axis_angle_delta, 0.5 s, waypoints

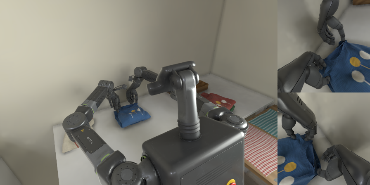R 699 -75 45, -41 1 -91, 78 53 -34, 30, tips 15 24 125, 21 70 125, 4 70 126, -12 70 122, -28 72 109. L 672 54 45, -24 -1 -97, -87 44 21, 30, tips 15 -24 124, 21 -70 125, 4 -69 125, -12 -70 121, -28 -71 109. Base. Camera -157 293 675, 77 -37 -51, -46 -89 -5

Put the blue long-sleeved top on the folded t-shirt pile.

right position: -0.9 -1.0 6.6; rotation: -0.08 -0.97 -0.24 13.9; gripper: 3.1; thumb: 0.0 0.0 0.0; index: 0.0 -0.1 0.1; middle: 0.0 0.1 0.0; ring: 0.0 0.1 0.0; little: 0.0 0.0 0.0
left position: -0.6 1.2 6.7; rotation: 0.05 -0.98 0.18 7.5; gripper: 3.1; thumb: 0.0 0.0 0.0; middle: 0.0 0.0 -0.1; ring: 0.0 0.0 0.0; little: 0.0 0.0 0.0
base: 0.0 0.0 0.0
